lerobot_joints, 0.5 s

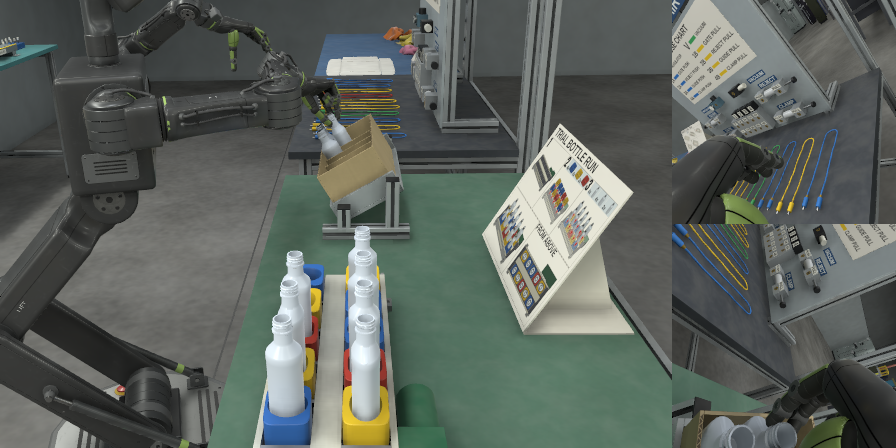R joints 91 -4 -86 83 38 -70 41, 544 176 208, 48 -13 -87, 64 73 25, 15, tips 14 31 124, 25 62 126, 6 61 125, -10 40 61, -21 40 55. L joints 107 95 -67 133 71 -89 52, 375 414 336, 30 10 -95, -89 -32 -31, 96, tips 15 12 123, 21 -106 124, 4 -106 125, -13 -107 122, -28 -104 102. Torso joints 354. Base. Camera 158 -1523 654, 21 90 -39, 97 -23 -2
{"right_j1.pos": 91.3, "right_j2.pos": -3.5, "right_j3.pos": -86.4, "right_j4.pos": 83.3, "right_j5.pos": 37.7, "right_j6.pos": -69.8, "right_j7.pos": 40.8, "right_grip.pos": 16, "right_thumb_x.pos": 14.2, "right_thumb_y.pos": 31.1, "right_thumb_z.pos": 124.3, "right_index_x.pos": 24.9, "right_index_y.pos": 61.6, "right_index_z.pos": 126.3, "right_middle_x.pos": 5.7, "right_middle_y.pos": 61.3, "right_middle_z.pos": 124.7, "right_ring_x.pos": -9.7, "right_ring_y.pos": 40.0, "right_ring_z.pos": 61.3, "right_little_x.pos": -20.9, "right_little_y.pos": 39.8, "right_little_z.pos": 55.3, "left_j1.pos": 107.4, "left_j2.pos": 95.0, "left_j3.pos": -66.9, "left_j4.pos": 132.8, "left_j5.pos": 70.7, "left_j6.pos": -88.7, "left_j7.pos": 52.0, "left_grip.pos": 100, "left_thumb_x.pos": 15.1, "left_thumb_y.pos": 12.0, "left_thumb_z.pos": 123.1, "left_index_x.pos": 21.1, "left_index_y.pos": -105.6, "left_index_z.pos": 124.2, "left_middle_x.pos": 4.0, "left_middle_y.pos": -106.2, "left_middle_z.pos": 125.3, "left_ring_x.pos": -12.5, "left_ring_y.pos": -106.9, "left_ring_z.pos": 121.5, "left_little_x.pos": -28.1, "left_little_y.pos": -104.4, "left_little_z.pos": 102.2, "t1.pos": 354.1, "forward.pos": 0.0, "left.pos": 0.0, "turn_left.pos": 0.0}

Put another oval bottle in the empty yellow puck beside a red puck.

{"right_j1.pos": 106.0, "right_j2.pos": -5.2, "right_j3.pos": -84.4, "right_j4.pos": 87.4, "right_j5.pos": 51.0, "right_j6.pos": -76.5, "right_j7.pos": 43.8, "right_grip.pos": 0, "right_thumb_x.pos": 17.3, "right_thumb_y.pos": 51.7, "right_thumb_z.pos": 117.3, "right_index_x.pos": 21.8, "right_index_y.pos": 49.0, "right_index_z.pos": 121.6, "right_middle_x.pos": 5.8, "right_middle_y.pos": 53.7, "right_middle_z.pos": 121.7, "right_ring_x.pos": -9.7, "right_ring_y.pos": 40.4, "right_ring_z.pos": 58.0, "right_little_x.pos": -21.3, "right_little_y.pos": 40.8, "right_little_z.pos": 51.6, "left_j1.pos": 107.4, "left_j2.pos": 95.0, "left_j3.pos": -67.0, "left_j4.pos": 132.8, "left_j5.pos": 70.7, "left_j6.pos": -88.7, "left_j7.pos": 52.1, "left_grip.pos": 100, "left_thumb_x.pos": 15.1, "left_thumb_y.pos": 12.0, "left_thumb_z.pos": 123.1, "left_index_x.pos": 21.1, "left_index_y.pos": -105.6, "left_index_z.pos": 124.2, "left_middle_x.pos": 4.0, "left_middle_y.pos": -106.2, "left_middle_z.pos": 125.3, "left_ring_x.pos": -12.5, "left_ring_y.pos": -106.9, "left_ring_z.pos": 121.5, "left_little_x.pos": -28.1, "left_little_y.pos": -104.4, "left_little_z.pos": 102.2, "t1.pos": 354.7, "forward.pos": 0.0, "left.pos": 0.0, "turn_left.pos": 0.0}
